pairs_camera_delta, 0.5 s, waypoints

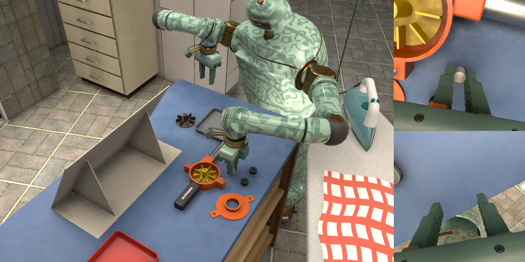R 41 -213 1481, -1 76 65, -63 -51 59, 48. L 116 127 1204, 1 77 64, 55 -54 64, 15. Base. Camera 1722, 0 -76 -66

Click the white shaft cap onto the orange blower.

R: position x=+0 y=+0 z=+0 | L: position x=-56 y=-39 z=-56 rotation rx=+0.1 ry=-0.1 rz=+0.2 grip=-15 | base forward=+0 left=+0 turn_left=+0.0
